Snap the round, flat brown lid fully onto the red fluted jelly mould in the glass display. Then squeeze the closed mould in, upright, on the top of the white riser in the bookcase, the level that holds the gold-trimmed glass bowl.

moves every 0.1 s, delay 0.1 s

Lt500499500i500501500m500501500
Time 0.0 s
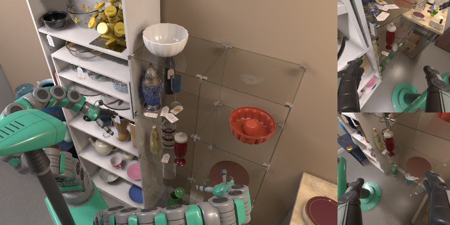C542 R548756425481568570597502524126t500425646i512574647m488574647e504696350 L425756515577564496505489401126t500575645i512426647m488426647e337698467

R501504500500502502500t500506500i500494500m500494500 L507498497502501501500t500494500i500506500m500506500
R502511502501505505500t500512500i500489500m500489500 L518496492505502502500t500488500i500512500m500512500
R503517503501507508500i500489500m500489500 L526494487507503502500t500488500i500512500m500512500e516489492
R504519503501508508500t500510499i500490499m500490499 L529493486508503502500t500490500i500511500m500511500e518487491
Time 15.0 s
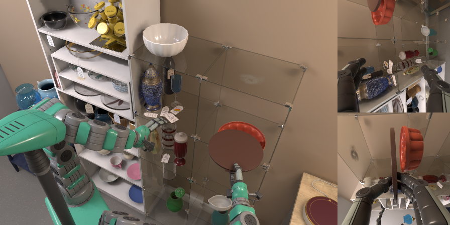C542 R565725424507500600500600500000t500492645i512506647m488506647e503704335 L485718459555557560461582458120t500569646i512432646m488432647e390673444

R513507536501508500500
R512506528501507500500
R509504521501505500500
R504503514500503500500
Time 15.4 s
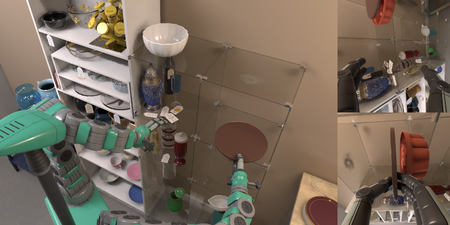C542 R570728438516498599500600501000t500492645i512506647m488506647e505706342 L485718459556557560461582458120t500569646i512432646m488432647e390673444

R502502506500502500500
hold
R500500500
hold
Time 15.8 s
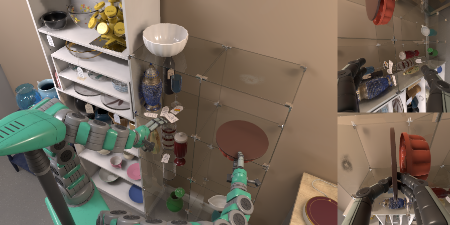C542 R571728440518499598501600501000t500492645i512506647m488506646e506707344 L485718459556557560461582458120t500569646i512432646m488432647e390673444

R500504500501500500500
R500511500502500500500
R500515500503500500500
R500515500
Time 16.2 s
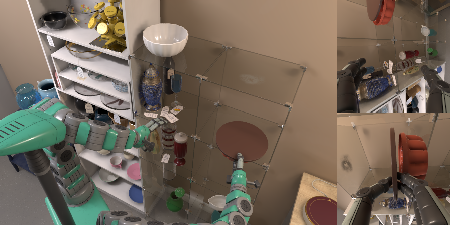C542 R571731440519497598500600503000t500492645i512506647m488506646e507709343 L485718459556557560461582458120t500569646i512432646m488432647e390673444

R500510500501500499500
hold
hold
R500500500t500524486i500480489m500480489
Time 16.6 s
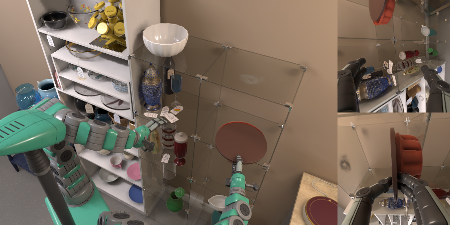C542 R571735440519495598501600505000t500492645i512506647m488506646e508714341 L485718459556557560461582458120t500569646i512432646m488432647e390673444

Rt500512495i500490496m500491496
Rt500499500i500500501m500500501
Ri500501500m500501500
Rt500499499i500502499m500502499
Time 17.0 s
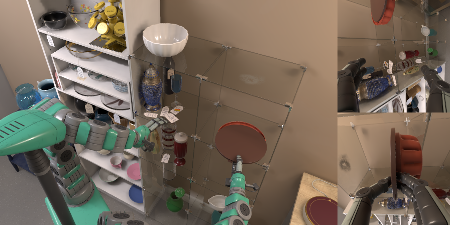C542 R571735440519495598501600505000t500490646i512507648m488507647e508713341 L485718459556557560461582458120t500569646i512432646m488432647e390673444

Rt500499499i500502499m500502499
Rt500497499i500504499m500504499
Rt500490500i500511500m500511500
Rt500489500i500512500m500512500
